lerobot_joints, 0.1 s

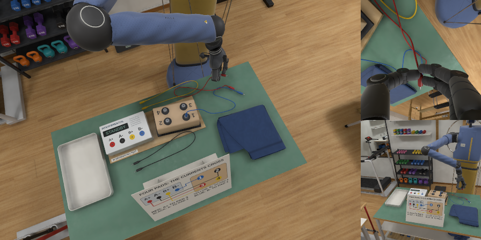R joints 87 18 -120 126 -52 -33 37, 508 71 128, 17 26 -95, -87 50 -2, 0, tips 0 -13 158, 15 3 159, -15 13 161. Torso joints 928. Base. Camera 1032 -166 1047, -30 0 -95, 9 100 -3
{"j1.pos": 86.6, "j2.pos": 18.5, "j3.pos": -119.7, "j4.pos": 125.8, "j5.pos": -51.6, "j6.pos": -32.8, "j7.pos": 37.2, "grip.pos": 0, "thumb_x.pos": 0.0, "thumb_y.pos": -12.9, "thumb_z.pos": 157.8, "index_x.pos": 15.2, "index_y.pos": 3.3, "index_z.pos": 159.2, "middle_x.pos": -15.2, "middle_y.pos": 12.9, "middle_z.pos": 160.5, "t1.pos": 927.7, "forward.pos": 0.0, "left.pos": 0.0, "turn_left.pos": 0.0}

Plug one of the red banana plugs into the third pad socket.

{"j1.pos": 84.6, "j2.pos": 25.1, "j3.pos": -118.4, "j4.pos": 128.5, "j5.pos": -46.1, "j6.pos": -37.6, "j7.pos": 44.7, "grip.pos": 0, "thumb_x.pos": 0.0, "thumb_y.pos": 2.4, "thumb_z.pos": 148.1, "index_x.pos": 15.2, "index_y.pos": -9.1, "index_z.pos": 151.3, "middle_x.pos": -15.2, "middle_y.pos": -2.2, "middle_z.pos": 152.3, "t1.pos": 928.1, "forward.pos": 0.0, "left.pos": -0.2, "turn_left.pos": 0.0}
